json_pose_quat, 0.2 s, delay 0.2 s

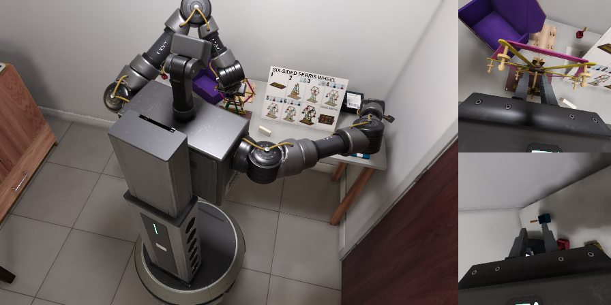R 784 -538 68, 74 -17 -66, -68 -20 -71, 30. L 476 40 166, 55 15 -82, 27 -96 0, 22. Base. Camera -501 -404 1174, 54 25 -80, 47 -88 5
{"right": {"position": [0.784, -0.538, 0.068], "rotation": [0.196, -0.683, 0.601, -0.366], "gripper": 0.030}, "left": {"position": [0.476, 0.040, 0.166], "rotation": [0.041, -0.945, -0.130, -0.297], "gripper": 0.022}, "base": [0.000, 0.000, 0.000]}

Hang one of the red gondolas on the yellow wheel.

{"right": {"position": [0.783, -0.538, 0.069]}, "left": {"position": [0.461, 0.035, 0.191], "rotation": [0.038, -0.946, -0.121, -0.298], "gripper": 0.034}}
